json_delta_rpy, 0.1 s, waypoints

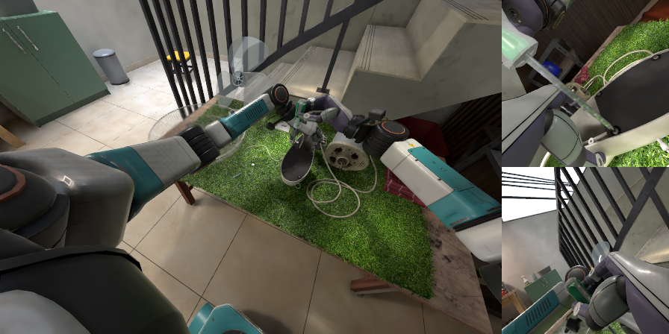R 623 159 272, -42 89 -20, 85 46 27, 17, tips 16 30 122, 21 63 123, 4 61 123, -12 59 119, -27 59 108. L 698 129 93, 20 -16 -97, -14 97 -18, 71, tips 15 -6 122, 21 -96 121, 4 -89 123, -12 -88 120, -28 -88 105. Camera 174 41 544, 53 35 -77, 55 -84 0

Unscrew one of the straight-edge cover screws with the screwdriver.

{"right": {"position": {"x": 0.9, "y": -0.5, "z": -6.1}, "rotation": {"roll": -2.6, "pitch": 0.1, "yaw": 11.5}, "grip": 0.02, "thumb": {"thumb_x": -1.4, "thumb_y": 26.2, "thumb_z": -11.3}, "index": {"index_x": -0.5, "index_y": -17.1, "index_z": -5.0}, "middle": {"middle_x": 0.1, "middle_y": -7.5, "middle_z": -3.3}, "ring": {"ring_x": 0.0, "ring_y": -3.9, "ring_z": -1.0}, "little": {"little_x": 0.1, "little_y": 0.9, "little_z": 0.0}}, "left": {"position": {"x": 0.8, "y": -0.3, "z": -0.6}, "rotation": {"roll": -0.3, "pitch": -0.2, "yaw": 0.1}, "grip": 0.60, "thumb": {"thumb_x": 2.1, "thumb_y": -14.8, "thumb_z": -1.0}, "index": {"index_x": 0.7, "index_y": 5.5, "index_z": 1.1}, "middle": {"middle_x": 0.0, "middle_y": 6.6, "middle_z": -1.1}, "ring": {"ring_x": 0.0, "ring_y": 0.2, "ring_z": 0.0}, "little": {"little_x": 0.0, "little_y": 0.0, "little_z": 0.3}}}
